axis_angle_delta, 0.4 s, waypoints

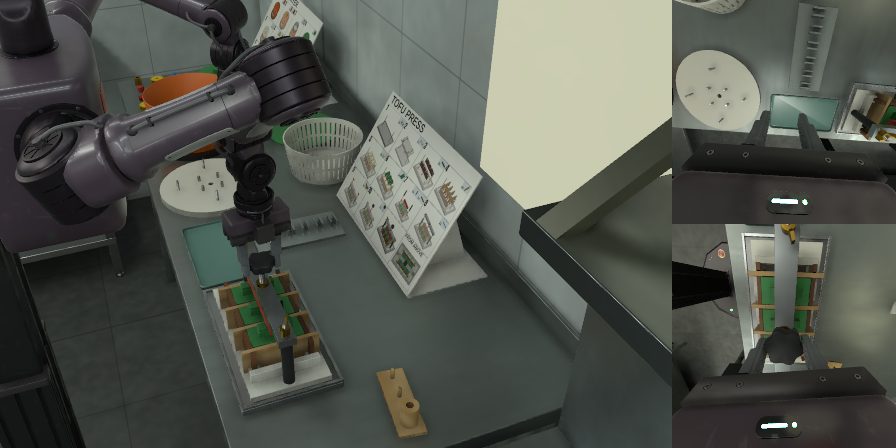R 345 -60 189, 0 0 -100, 99 11 0, 48. L 409 320 232, 0 0 -100, 0 -100 0, 40. Base. Camera 124 -1076 1008, 28 77 -58, 94 -35 -2

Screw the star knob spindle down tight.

right position: 0.0 0.0 0.0; rotation: 0.00 0.00 -1.00 50.8; gripper: 3.9
left position: 0.0 0.0 0.0
base: 0.0 0.0 0.0
